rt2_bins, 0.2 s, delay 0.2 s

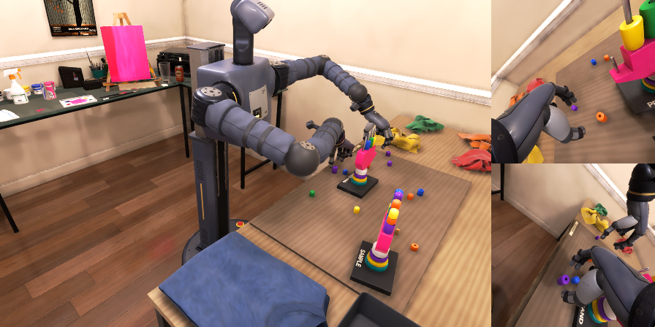R 390 177 844, 1 5 -100, 20 98 5, 52, tips 15 13 124, 24 80 125, 6 80 126, -10 40 66, -22 39 60. L 502 324 896, 5 0 -100, -100 3 -5, 52, tips 15 -13 124, 24 -80 125, 7 -80 125, -10 -40 66, -21 -39 59. Base. Camera 627 -922 1458, -45 73 -51, 85 53 1

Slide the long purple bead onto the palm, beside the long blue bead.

0 128 128 121 128 128 128 200 128 132 128 128 123 128 128 123 128 128 128 128 128 128 128 128 128 128 128 128 128 115 128 128 128 128 128 128 128 128 128 128 128 128 128 128 128 128 128 128
